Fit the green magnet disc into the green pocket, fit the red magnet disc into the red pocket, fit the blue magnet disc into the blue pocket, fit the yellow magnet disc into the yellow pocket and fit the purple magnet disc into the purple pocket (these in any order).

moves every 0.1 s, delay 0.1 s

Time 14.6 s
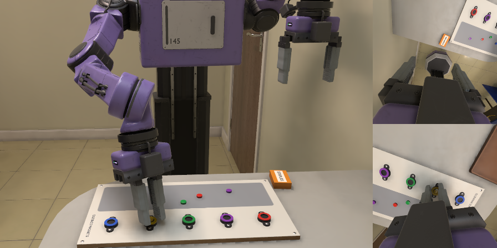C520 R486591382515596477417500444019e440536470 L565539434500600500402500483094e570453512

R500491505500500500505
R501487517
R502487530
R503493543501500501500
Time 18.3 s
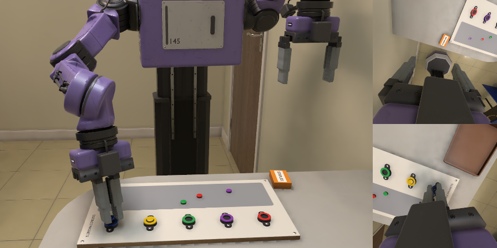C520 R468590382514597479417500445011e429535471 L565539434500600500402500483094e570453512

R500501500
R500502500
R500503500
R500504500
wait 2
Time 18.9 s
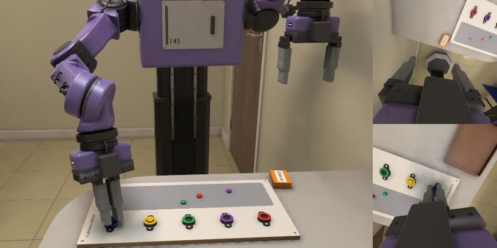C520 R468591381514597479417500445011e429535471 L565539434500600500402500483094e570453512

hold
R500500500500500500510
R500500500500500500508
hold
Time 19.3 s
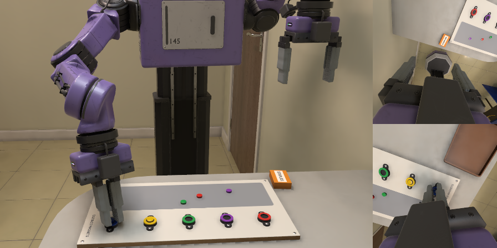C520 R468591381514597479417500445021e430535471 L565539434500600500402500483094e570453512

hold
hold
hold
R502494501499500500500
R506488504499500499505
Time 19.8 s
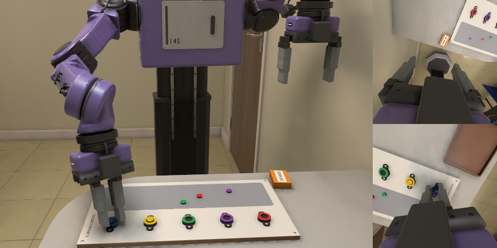C520 R468591381514597479417500445019e430535471 L565539434500600500402500483094e570453512

R519484510498500499500
R533483518497500498500
R547487525495500497500
R554493530495500496500
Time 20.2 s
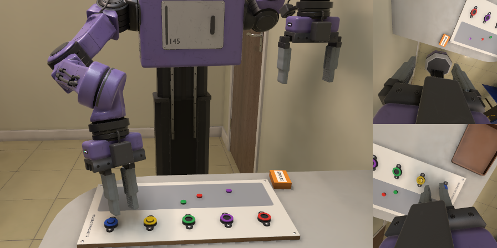C520 R475586385516596476417500445024e427536472 L564539434500600500402500483094e570453512

R558500532494500496500
R556505531494499496500
R547511526495499496500
R536516520496500496500
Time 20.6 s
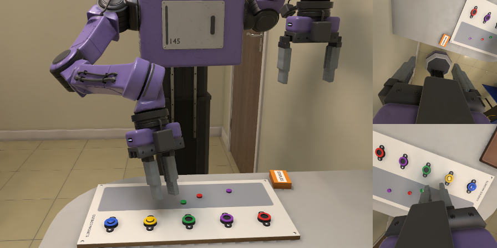C520 R493586395520593469417499444024e427541474 L565539434500600500402500483094e570453512

R522517513497500497500
R512515506
R504510503
hold
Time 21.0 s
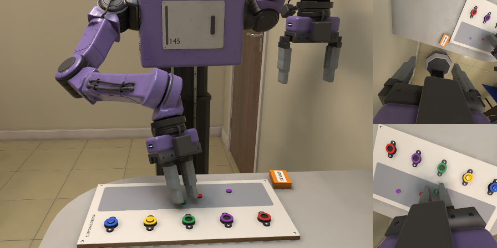C520 R501591399522592466417500444024e429546477 L565539434500600500402500483094e570453512

R500502500
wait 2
R500500500
R500500500500500500476
hold
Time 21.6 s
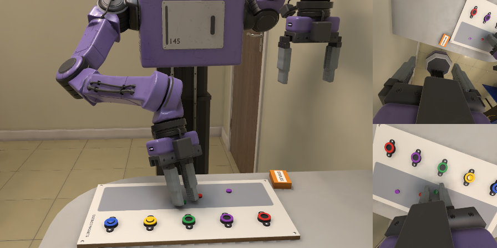C520 R501592399522591466417500444024e429546477 L565539434500600500402500483094e570453512

hold
hold
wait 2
R500494499
R501488495
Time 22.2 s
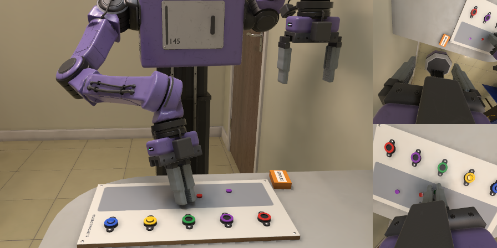C520 R501592399522591466417500444010e429546477 L565539434500600500402500483094e570453512

R503483481
R505484468
R507489460
R506497461
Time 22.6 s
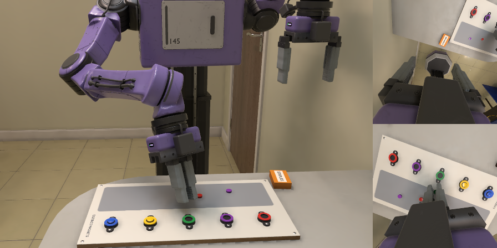C520 R502588392523592467417500444010e433543474 L564539434500600500402500483094e570453512

R505504472
R502508485
R501506494
R500504498
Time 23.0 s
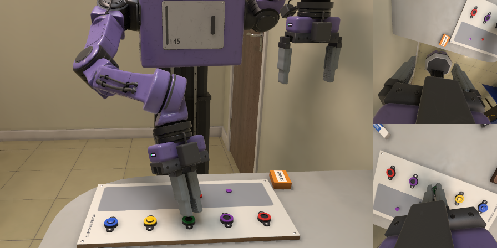C520 R503589384522592467417500444010e443538471 L565539434500600500402500483094e570453512

hold
hold
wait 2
R500501500
R500502500
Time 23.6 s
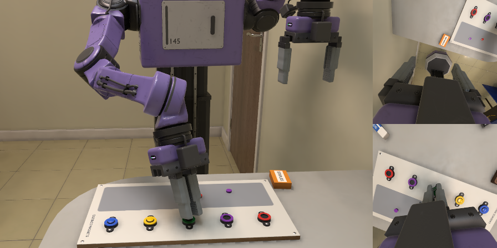C520 R503590383522591466417500444010e444539471 L565539434500600500402500483094e570453512

R500503500
R500504500
hold
hold
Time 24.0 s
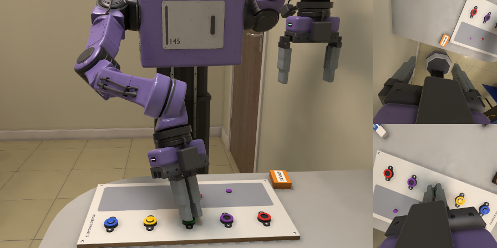C520 R503591383522592466417500444010e444539471 L565539434500600500402500483094e570453512

hold
hold
R500500500500500500510
R500500500500500500508
hold
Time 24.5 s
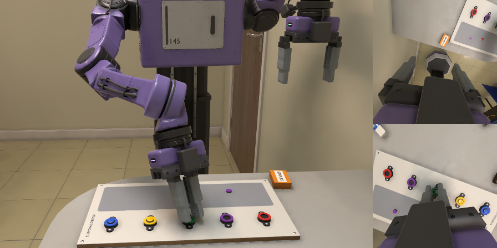C520 R503591383522591466417500444020e444539471 L565539434500600500402500483094e570453512

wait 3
R500495502499500499500
R501490506499499499505
R505486518497498498500
R509486532496496497500
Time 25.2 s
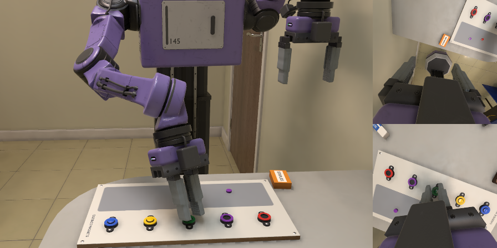C520 R503590384523591466417500444018e443539472 L565539434500600500402500483094e570453512

R512492545494495496500
R513499550493494495500
R512508545494494495500
R510514536494494495500e480525523
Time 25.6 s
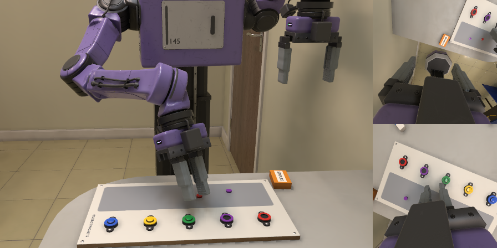C520 R506586396528588461420500440023e431545476 L565539434500600500402500483094e570453511

R506516522496496496500e489521518
R503514511e495515513
R501509504
hold
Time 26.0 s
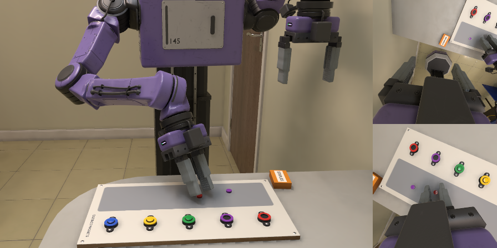C520 R509591405534584458423500436023e426552482 L565539434500600500402500483094e570453511

hold
hold
hold
R500500500500500500476
hold
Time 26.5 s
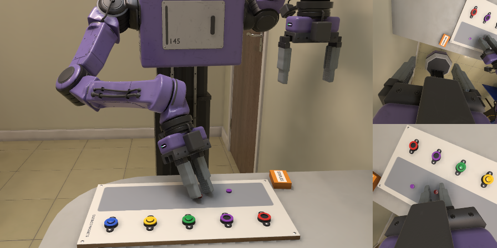C520 R509592405535584458423500436023e426553483 L565539434500600500402500483094e570453512

hold
hold
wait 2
R501493499
R504487497
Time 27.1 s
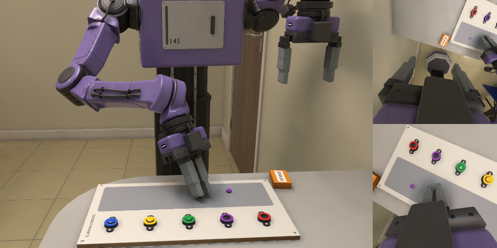C520 R509592405535584458423500436011e426553483 L565539434500600500402500483094e570453512

R515481490
R527480483
R540481474
R549486468
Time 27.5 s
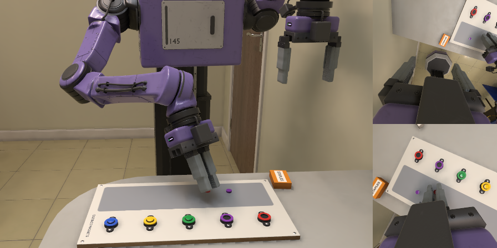C520 R514586402535584459423500436011e430550480 L564539434500600500402500483094e570453512

R552492466
R551498466
R543505472
R534510478
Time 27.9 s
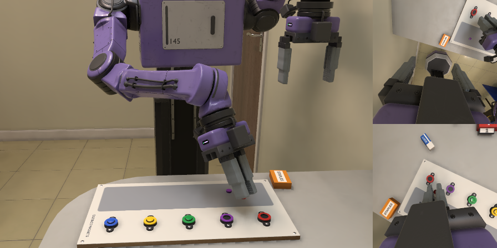C520 R531584390535584459423501436011e451543474 L565539434500600500402500483094e570453512

R521513487
R511513494
R504509498499500500500
hold
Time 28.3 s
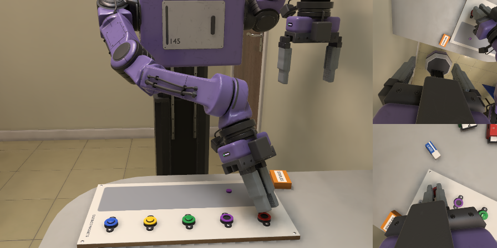C520 R538588386535584458423500436011e466536474 L565539434500600500402500483094e570453512

hold
hold
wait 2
R500502500
R500504500
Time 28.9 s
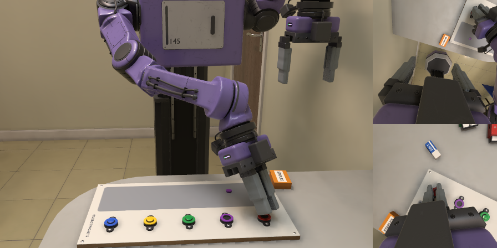C520 R538589386535584458423500436011e467536474 L565539434500600500402500483094e570453512

R500504500
R500504500
hold
hold
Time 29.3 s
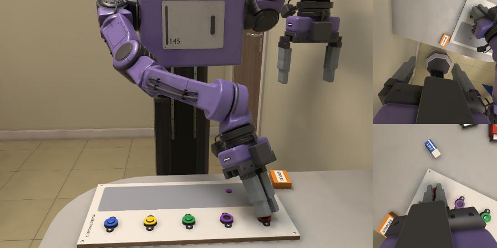C520 R538590386535584458423500436011e468536475 L565539434500600500402500483094e570453512

hold
R499500500500500500510
R499500500500500500508
hold
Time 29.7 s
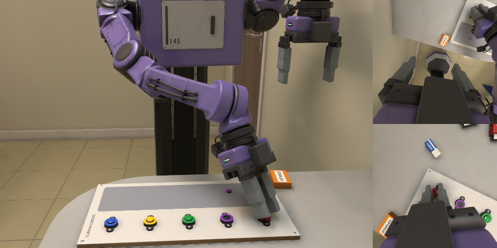C520 R538590386535584458423500436021e468536475 L565539434500600500402500483094e570453512

R500500500
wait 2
R499494502
R496488506500500500505
R489484519501500501500
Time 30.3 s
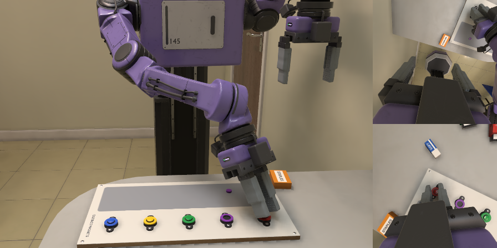C520 R538590386535584458423500436019e467536475 L565539434500600500402500483094e570453512

R480484535
R474491549502500501500e440531506
R470500556503500502500e444535514
R473510551e458533519
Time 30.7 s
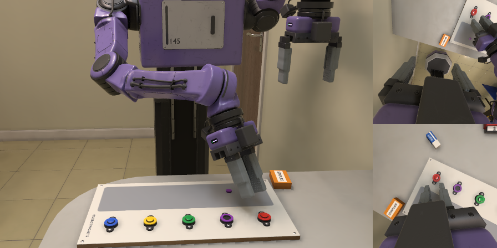C520 R532585397534585459423500436024e453543474 L565539434500600500402500483094e570453511

R479517540503500502500e471528519
R487519525e484520515
R493517513e494513510
R497512505
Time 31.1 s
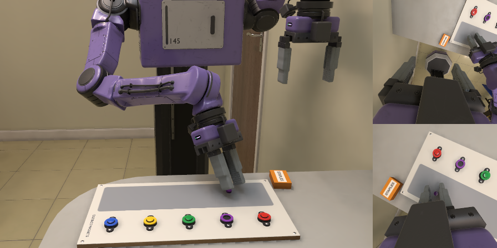C520 R525590409532586461423500436024e441553480 L565539434500600500402500483094e570453511

hold
hold
hold
hold
R500500500500500500476
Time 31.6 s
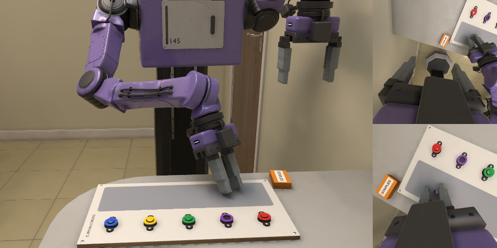C520 R525592410532586461423500436024e441555482 L565539434500600500402500483094e570452511

hold
hold
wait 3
R500493499
R500487495
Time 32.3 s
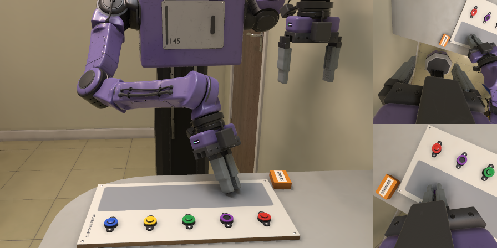C520 R525592410532586461423500436011e441555482 L565539434500600500401500483094e570452511

R497481481
R495480466
R492483452
R491490445
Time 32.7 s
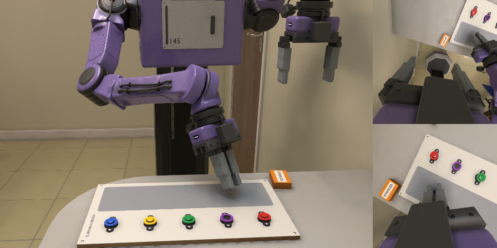C520 R524587405532587461423500436011e442551479 L565539434500600500402500483094e570452511

R492499448
R493506457500500500500
R495511473
R497512486
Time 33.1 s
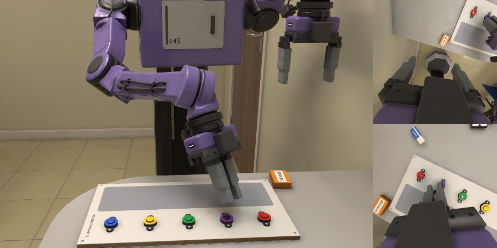C520 R521586388532587462423501436011e451543474 L565539434500600500402500483094e570452512

hold
R500505498
hold
R500501500
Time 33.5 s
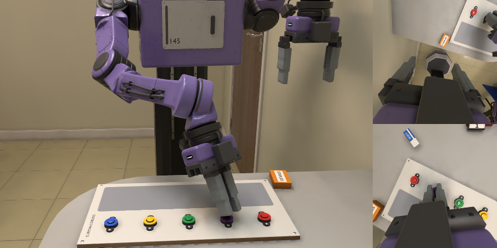C520 R521589385532587462423500436011e454542474 L565539434500600500401500483094e570452512

hold
hold
R499501500
R499502500
R500503500
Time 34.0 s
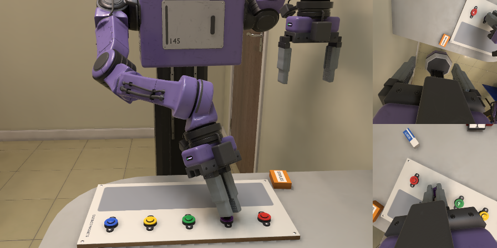C520 R521589385532587462423500436011e454542474 L565539434500600500402500483094e570453511

R500504500
hold
hold
hold
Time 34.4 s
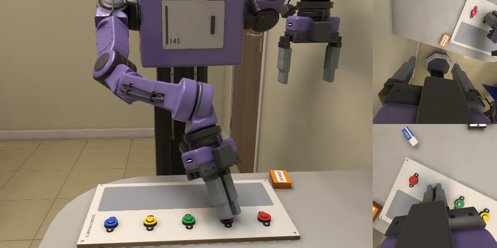C520 R521590385532587462423500436011e454542474 L565539434500600500402500483094e570453511

hold
R500500500500500500510
R500500500500500500508
hold
hold
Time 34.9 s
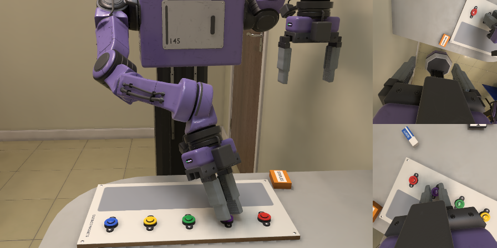C520 R521591385532587462423500436019e454542474 L565539434500600500402500483094e570452511

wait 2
R500493501
R499483502500500500508
R497467506
R494453512500500500512
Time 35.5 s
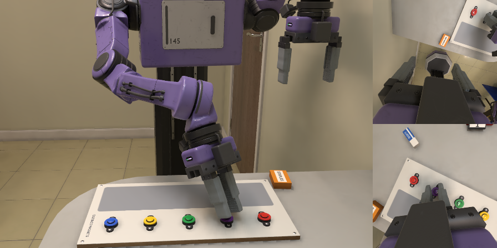C520 R521589385532587462423500436023e453542474 L565539434500600500402500483094e570453511

R489446522
R485445530500500500505
R484452533
R485461532
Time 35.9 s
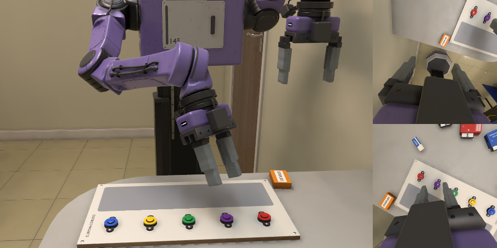C520 R518573390532586461423500436040e444540472 L565539434500600500402500483094e570453511

R488473525
R492482518
R495490510
hold
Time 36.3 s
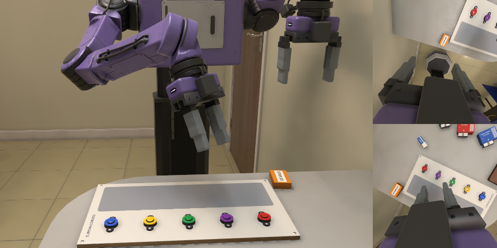C520 R513562399532586461423500436040e434539472 L564539434500600500402500483094e570453511

hold
hold
hold
hold
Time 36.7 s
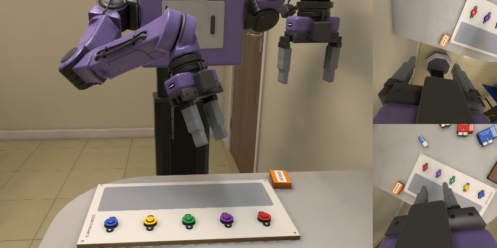C520 R513561400532587461423500436040e433539472 L565539434500600500402500483094e570453511

hold
hold
hold
hold
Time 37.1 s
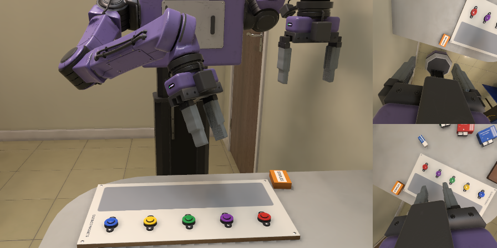C520 R513561400532587462423500436040e433539472 L565539434500600500402500483094e570452511

hold
hold
hold
hold
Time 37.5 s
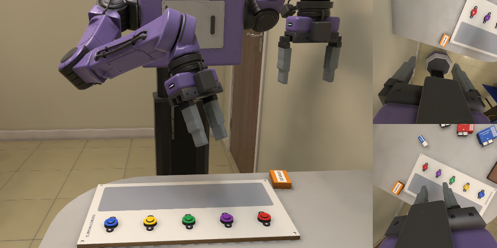C520 R513561400532587462423500436040e433539472 L565539434500600500402500483094e570452511

done
